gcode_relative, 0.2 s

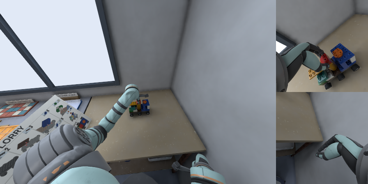R 331 -40 101, 0 0 -100, 100 -8 0, 0, tips 13 31 105, 14 47 106, 5 36 62. L 475 398 128, 11 -11 -99, -68 -73 0, 26, tips 13 -20 104, 20 -58 105, 6 -58 105. Base. Head 40 35. Camera 105 58 623, 58 53 -63, 64 -77 -5

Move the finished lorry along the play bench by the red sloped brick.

T2 G91 G1 X16.9 Y18.3 Z0.4 A0.0 B0.0 C0.0 S10.5
